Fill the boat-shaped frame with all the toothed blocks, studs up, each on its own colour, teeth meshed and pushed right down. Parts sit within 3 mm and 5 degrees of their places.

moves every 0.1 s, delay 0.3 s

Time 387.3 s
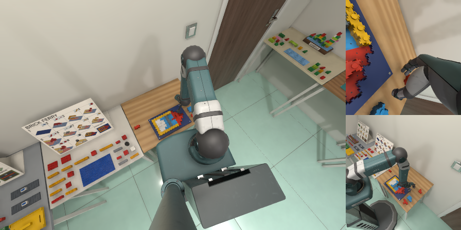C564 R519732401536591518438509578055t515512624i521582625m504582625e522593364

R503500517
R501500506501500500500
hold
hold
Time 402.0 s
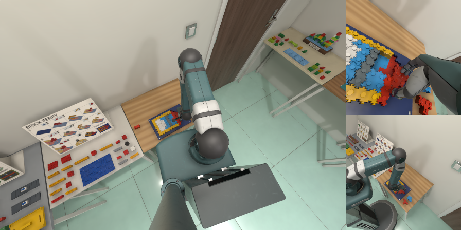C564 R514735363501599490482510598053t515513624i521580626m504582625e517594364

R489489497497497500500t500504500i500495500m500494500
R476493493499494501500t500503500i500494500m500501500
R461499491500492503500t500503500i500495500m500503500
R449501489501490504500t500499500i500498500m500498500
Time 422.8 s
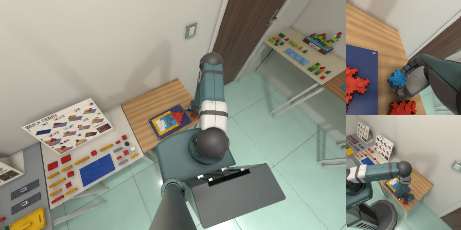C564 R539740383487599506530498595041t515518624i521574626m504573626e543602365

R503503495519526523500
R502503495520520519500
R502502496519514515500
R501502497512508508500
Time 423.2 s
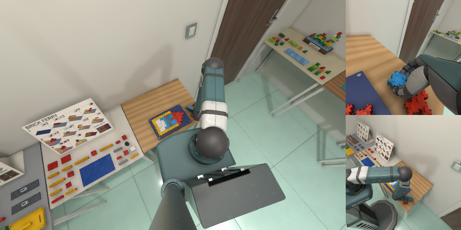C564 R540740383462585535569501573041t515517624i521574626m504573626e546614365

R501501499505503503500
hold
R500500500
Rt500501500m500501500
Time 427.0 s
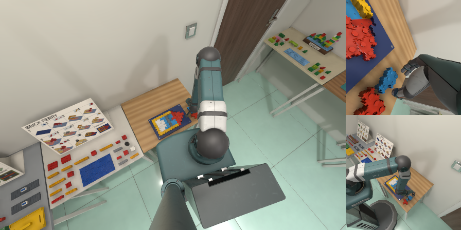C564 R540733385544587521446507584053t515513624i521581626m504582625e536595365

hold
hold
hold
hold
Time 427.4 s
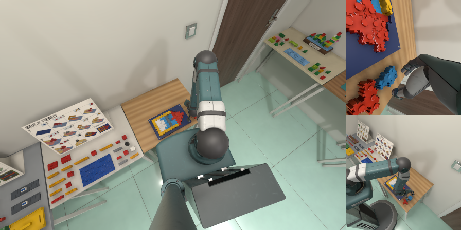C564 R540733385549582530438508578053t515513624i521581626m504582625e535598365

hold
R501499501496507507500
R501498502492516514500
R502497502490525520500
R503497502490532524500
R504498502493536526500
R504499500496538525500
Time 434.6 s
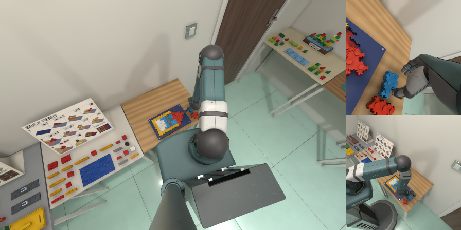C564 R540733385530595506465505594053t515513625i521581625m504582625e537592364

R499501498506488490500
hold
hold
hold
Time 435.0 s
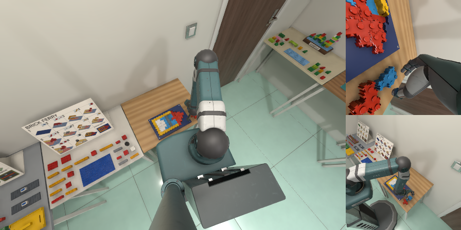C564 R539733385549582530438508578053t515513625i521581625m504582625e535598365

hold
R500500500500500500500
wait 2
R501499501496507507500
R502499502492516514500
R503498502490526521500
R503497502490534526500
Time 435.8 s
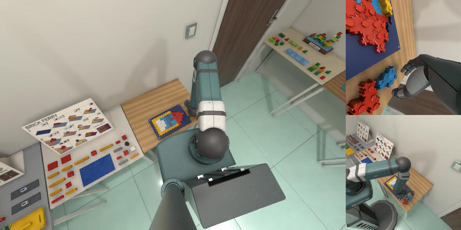C564 R539733385548583529438508578053t515513625i521581625m504582625e535597365

R503497501493538527500
R504498500496539526500
R504499499500537524500
R504499498504535522500
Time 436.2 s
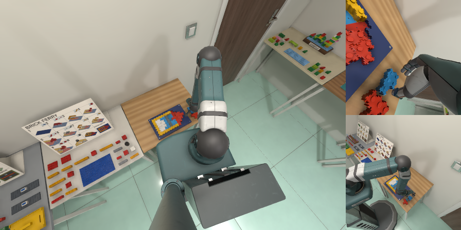C564 R539733385525597502473505596053t515513625i521581625m504582625e539591364

R504500495507535523500
R504501494511537524500
R503502493516537526500
R504502492521535527500
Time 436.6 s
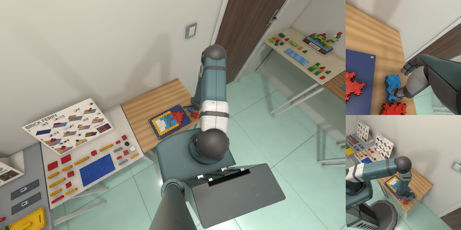C564 R540732384490599500525503597053t515513625i521581625m504582625e543592363

R503502492521527523500
R502502493518519518500
R501502497511510510500
R500501499
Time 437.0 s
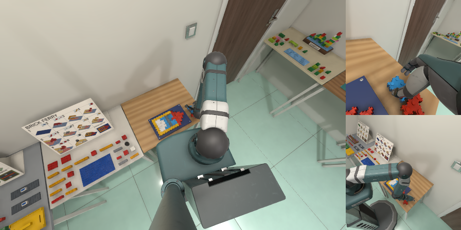C564 R540732382462585536569501572053t515513625i521581625m504582625e546606365

hold
R500500500500500500500
hold
hold
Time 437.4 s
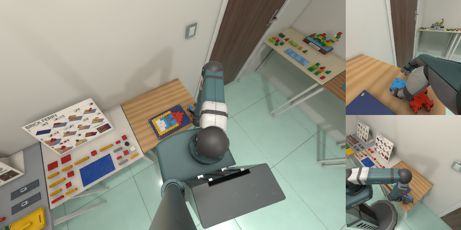C564 R540732382457575551577501563053t515513625i521581625m504582625e546612365

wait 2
R500499502493494493500
R499498505486486486500
R498497507480477479500
R497498507478469474500
R497498507481464473500
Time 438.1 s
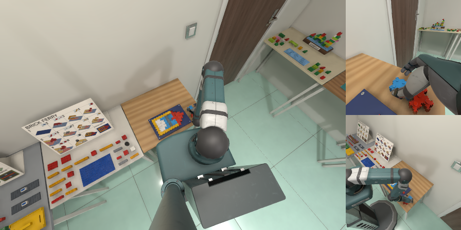C564 R540732382460580544574500568053t515513625i521581625m504582625e546606365

R496498506486463474500
R496499505491464476500
R496500503494465478500
R496500502498464477500
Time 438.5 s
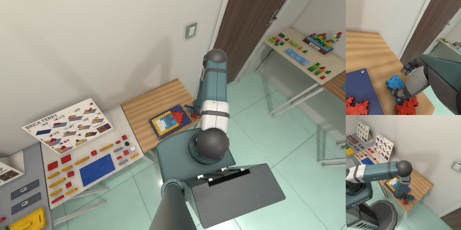C564 R540732383482598505536502593053t515513625i521581625m504582625e543592364

R496501501501462475500
R496502499505461474500
R496502498509463473500
R497502497510470477500
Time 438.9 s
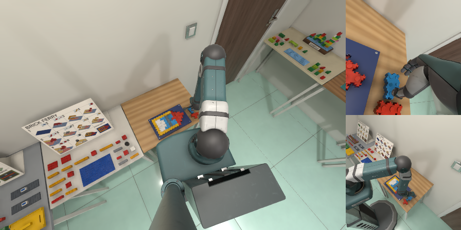C564 R540732384517599498485504599053t515513625i521581625m504582625e539591364

R498502497509478482500
R499502498506488490500
hold
R500500500
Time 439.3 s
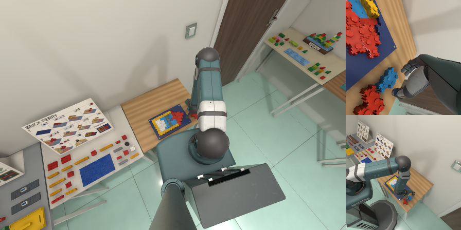C564 R540733385546586524443507582053t515513625i521581625m504582625e535597365

R500499500500500500500
R500500500
hold
hold
hold
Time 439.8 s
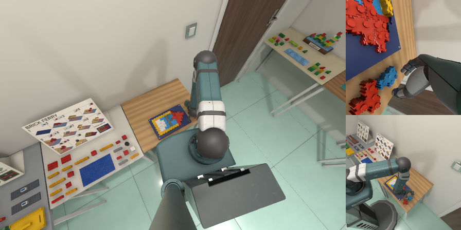C564 R539733385549582531438508578053t515513625i521581625m504582625e535598365

hold
R501499501496507507500
R501498502492516514500
R503497503490526521500
R503497502490534526500
R504498501493538527500
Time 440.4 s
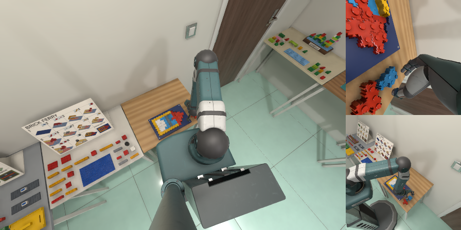C564 R539733384543588521446507584053t515513625i521581625m504582625e535596365

R504498500496539526500
R504499500500537524500
R504499498503535522500
R504500496507536523500
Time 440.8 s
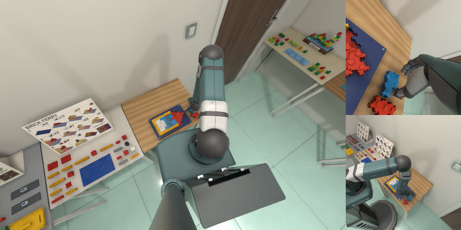C564 R540732384511599496493505600053t515513625i521581625m504582625e540590363

R504501495511537524500
R503502493517537526500
R503502492521535527500
R502502492521527524500
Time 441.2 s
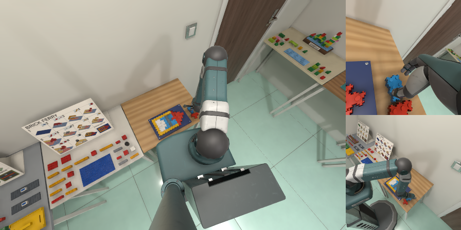C564 R540732383477597509543502590053t515513625i521581625m504582625e544594364

R502502493518519518500
R501502496511510510500
hold
hold
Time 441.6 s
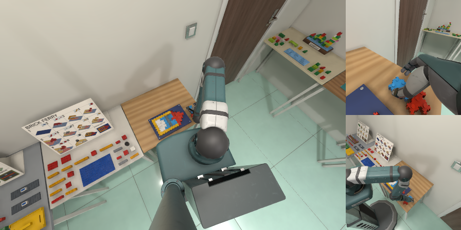C564 R540732382458578547575501566053t515513625i521581625m504582625e546610365

hold
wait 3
R500508500
R500515500
R500518500
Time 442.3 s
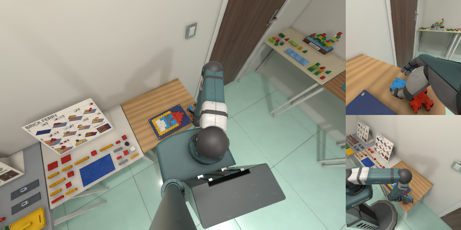C564 R540732382457575551577501563053t515513625i521581625m504582625e546612364

R501516500501501501500
R501510499
R500503499500500500500
R500500500
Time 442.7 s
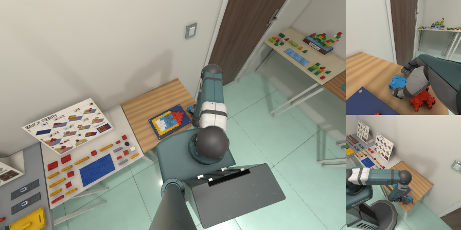C564 R540738382457575551577501563053t515513625i521581625m504582625e546619364

hold
Rt500505500i500495500m500495500
hold
Rm500495500
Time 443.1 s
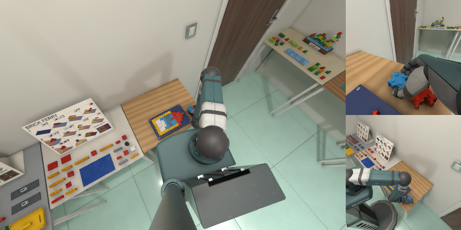C564 R540740382457574552578501563053t515513625i521581625m504582625e546620364

Rt500504500i500498500m500499500
R500500500501501501500i500498500
R500500499504503503500t500504500i500497500m500499500
R500501498508504505500t500504499i500496499
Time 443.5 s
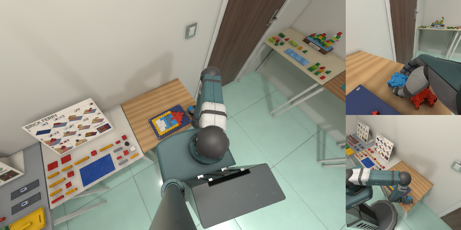C564 R540740382457574552578501563044t515517625i521577626m504576625e546620364

hold
R500500499503501501500i500497500m500498500
Rt500502500i500498500m500499500
hold
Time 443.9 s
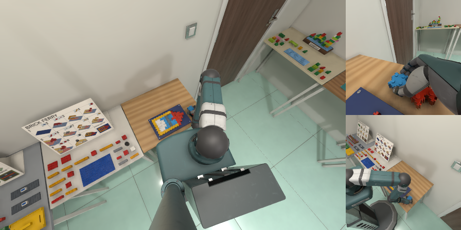C564 R540740381456568559580500560043t515518624i521576625m504576625e546624363

Rt500501500i500499500
Rt500501500
Rt500499500i500501500m500501500
Rt500497500i500503500m500504500
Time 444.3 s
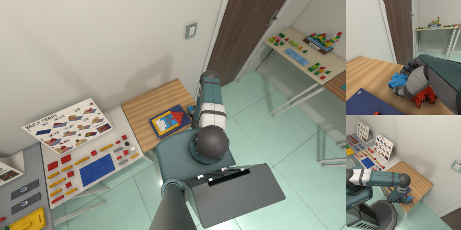C564 R540740381456567560580499560043t515518625i521576626m504576625e546625363

Rt500496500i500505500m500505500
hold
hold
hold
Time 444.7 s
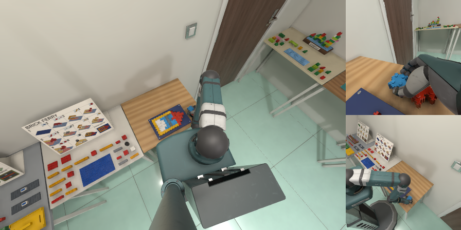C564 R540740381456567559580499560048t515515625i521579626m504579625e546625363

R500499500
R501493500
R501486500
R500483501
R500484501
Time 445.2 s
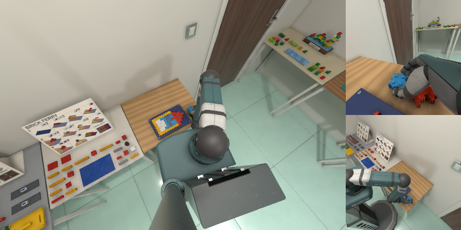C564 R540739381456568559580499560052t515514625i521581626m504581625e546624363

R500490500
R500496500
hold
hold
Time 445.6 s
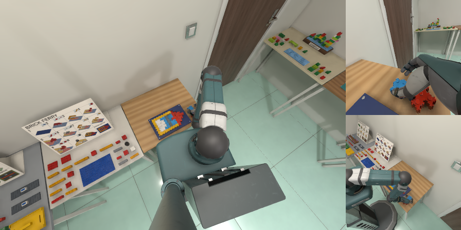C564 R540733381457568559580499560052t515514625i521581626m504581625e547618364

R499500500496498498500t500499500
R499499501493497496500
R500499501495497497500
hold
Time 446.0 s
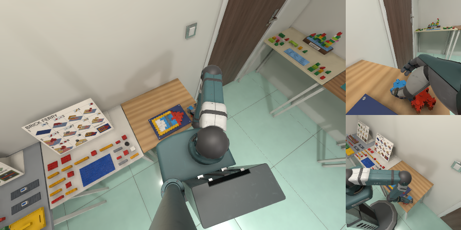C564 R540733381457569558580500560052t515513625i521581626m504581625e546616364

hold
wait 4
R500507500498499499500
R500515500497498498500
R499518500497498498500
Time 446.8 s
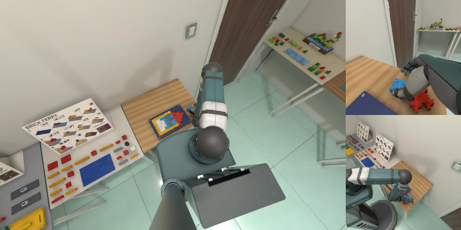C564 R540732381457573553578500562053t515513625i521581626m504581625e546614364

R500515499497498498500
R500509499
hold
hold
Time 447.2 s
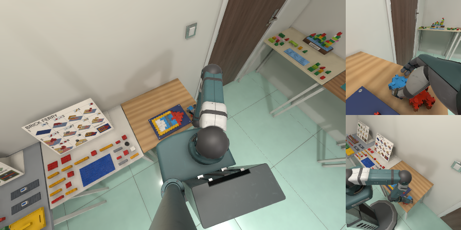C564 R540738381458576550577501564053t515513625i521581626m504581625e546618364

hold
Rt500505500i500495500m500495500
hold
Rt500501500i500499500m500499500
Rt501504500i500497500m500499500
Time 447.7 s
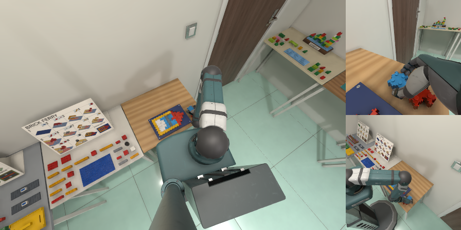C564 R540740381458577548576501565052t515513625i521580626m504580625e546618364

R500501500503502502500t501504499
R500501498509506506500
R500501497510506507500t500504499i500497499m500498499
R501501498506503504500
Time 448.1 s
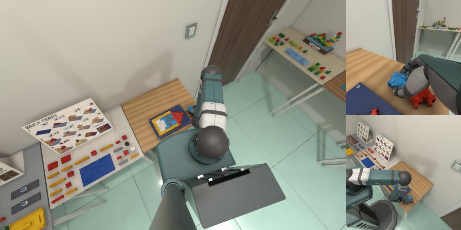C564 R540740381458575550577501564044t515518624i521576626m504577625e546619364

R501500500502501501500t500503500m500498500
R500500500
hold
Rt500502500i500499500m500499500
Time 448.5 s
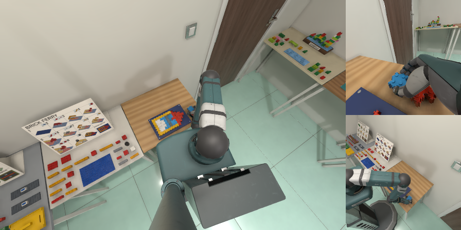C564 R540740381456568559580500559042t515518624i521576625m504576625e546625363

Rt500500499i500501500m500500499
Rt500498500i500502500m500502500
Rt500496500i500504500m500504500
hold
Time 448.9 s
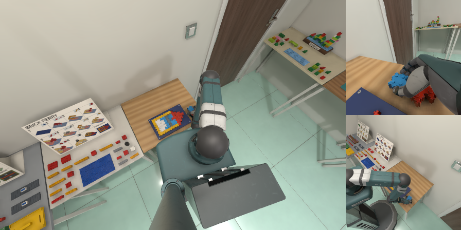C564 R540740381456568559580500560043t515518624i522576625m504576625e546625363

hold
hold
Rt500499500
R500496500m500501500
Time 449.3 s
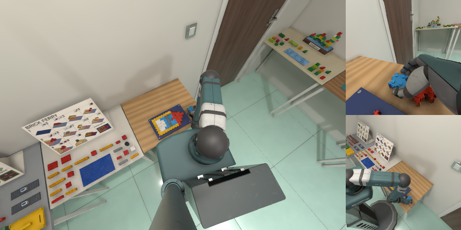C564 R540740381456568559580500560050t515514624i522580625m504580625e546625363

R500489500i500501500
R500484500
R500482500
R500486500
hold
